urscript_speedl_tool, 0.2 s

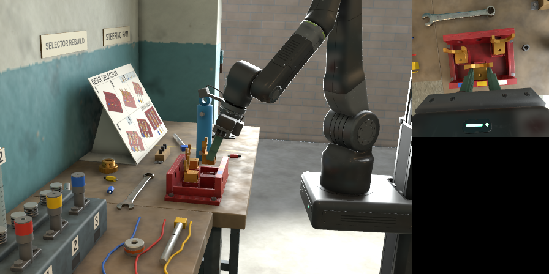R 27 377 1198, -36 93 4, 15 2 99, 28. Base. Camera 477, 1 27 96, 100 -3 0

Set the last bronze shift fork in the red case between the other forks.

speedl(in_tool([-0.015, 0.003, 0.056, 0.13, -0.13, 0.05]), a=5)
rq_move(255)
set_base([0.000, 0.000, 0.00])
